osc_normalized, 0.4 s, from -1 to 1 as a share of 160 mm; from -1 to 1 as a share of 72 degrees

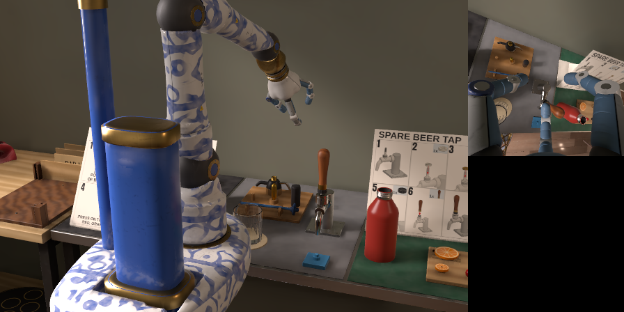R 471 -118 351, 59 -18 -79, -22 -97 5, 65, tips 0 -40 142, 35 20 143, -35 20 143. Base. Camera -1066 -548 786, 87 35 -34, 37 -93 -1

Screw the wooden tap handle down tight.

done
